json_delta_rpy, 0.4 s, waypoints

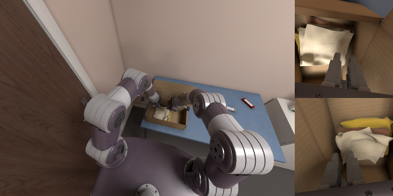R 480 -41 915, 23 28 -93, -97 1 -24, 16. L 481 41 916, 24 -27 -93, 97 -1 25, 16. Base. Camera 12 17 1679, 55 14 -82, 24 -97 0

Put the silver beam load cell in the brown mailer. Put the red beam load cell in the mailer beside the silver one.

{"right": {"position": {"x": -1.4, "y": 0.3, "z": 2.3}, "rotation": {"roll": -0.4, "pitch": 0.8, "yaw": 0.3}}, "left": {"position": {"x": -1.7, "y": 0.2, "z": 2.4}, "rotation": {"roll": 0.0, "pitch": 0.6, "yaw": -0.1}}, "base": {"forward": 0.0, "left": -0.4, "turn_left": 0.0}}
